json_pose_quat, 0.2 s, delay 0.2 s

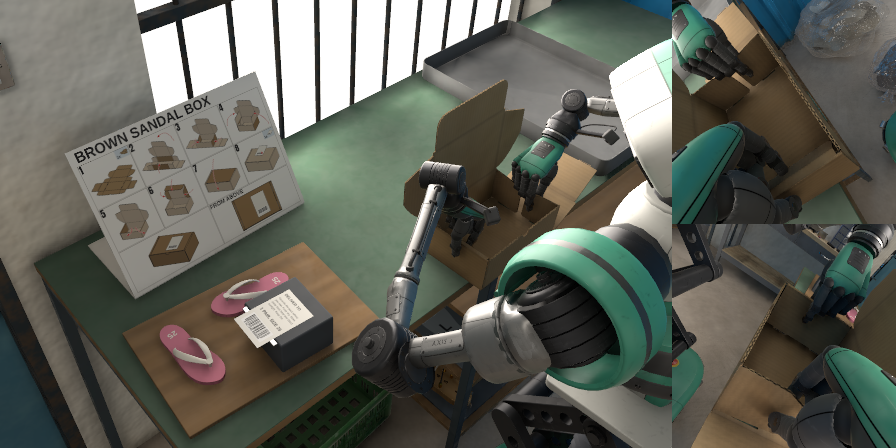R 381 -262 865, -11 19 -98, 1 98 19, 0, tips 17 42 123, 17 54 125, 6 45 63, -10 43 56, -22 42 50. L 381 -34 884, 0 16 -99, -3 99 16, 8, tips 15 -36 125, 15 -74 125, 6 -44 70, -10 -41 62, -21 -40 56. Base. Camera -190 792 1867, 54 -48 -69, -66 -75 1
{"right": {"position": [0.381, -0.262, 0.865], "rotation": [0.053, -0.002, -0.994, -0.095], "gripper": 0.000, "thumb": [0.017, 0.042, 0.123], "index": [0.017, 0.054, 0.125], "middle": [0.006, 0.045, 0.063], "ring": [-0.010, 0.043, 0.056], "little": [-0.022, 0.042, 0.050]}, "left": {"position": [0.381, -0.034, 0.884], "rotation": [0.003, -0.015, 0.997, 0.081], "gripper": 0.008, "thumb": [0.015, -0.036, 0.125], "index": [0.015, -0.074, 0.125], "middle": [0.006, -0.044, 0.070], "ring": [-0.010, -0.041, 0.062], "little": [-0.021, -0.040, 0.056]}, "base": [0.000, 0.000, 0.000]}

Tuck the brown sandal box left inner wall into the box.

{"right": {"position": [0.381, -0.262, 0.864], "rotation": [0.055, -0.003, -0.994, -0.094], "thumb": [0.023, 0.071, 0.107], "index": [0.023, 0.022, 0.106], "middle": [0.006, 0.045, 0.062], "ring": [-0.010, 0.043, 0.055], "little": [-0.022, 0.042, 0.051]}, "left": {"position": [0.380, -0.030, 0.884], "rotation": [0.001, -0.015, 0.996, 0.083], "gripper": 0.000, "thumb": [0.020, -0.071, 0.107], "index": [0.020, -0.042, 0.115], "middle": [0.006, -0.044, 0.067], "ring": [-0.010, -0.041, 0.060], "little": [-0.021, -0.040, 0.055]}}
